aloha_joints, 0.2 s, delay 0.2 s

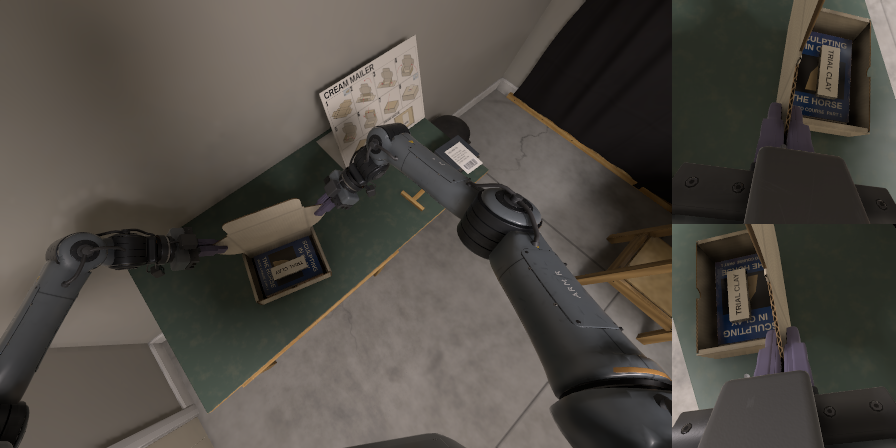R joints 63 12 -77 42 -68 23 9, 552 -6 173, -18 69 -70, 97 25 -1, 7. L joints 23 53 -33 86 -65 9 23, 478 271 174, 18 -69 -70, -97 -26 1, 7. Torso joints 757. Base. Head -8 68. Camera 216 -8 885, 37 -5 -93, -14 -99 0
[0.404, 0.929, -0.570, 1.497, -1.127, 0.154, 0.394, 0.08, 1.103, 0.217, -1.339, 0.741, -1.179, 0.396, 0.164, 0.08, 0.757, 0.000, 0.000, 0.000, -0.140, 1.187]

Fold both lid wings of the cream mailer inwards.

[0.331, 0.947, -0.526, 1.567, -1.062, 0.117, 0.468, 0.00, 1.046, 0.284, -1.260, 0.884, -1.145, 0.290, 0.258, 0.00, 0.757, 0.000, 0.000, 0.000, -0.139, 1.187]
